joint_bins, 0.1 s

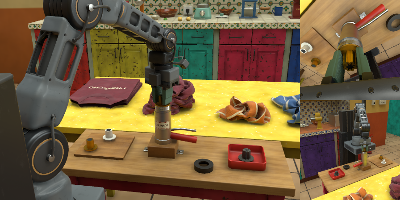R joints 26 22 95 0 62 0, 481 -206 189, 1 0 -100, -44 -90 -1, 25. Torso joints 460. Base. Camera -501 -379 564, 91 20 -35, 20 -98 -3

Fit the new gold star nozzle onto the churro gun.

128 128 128 128 128 128 109 128 128 128 128
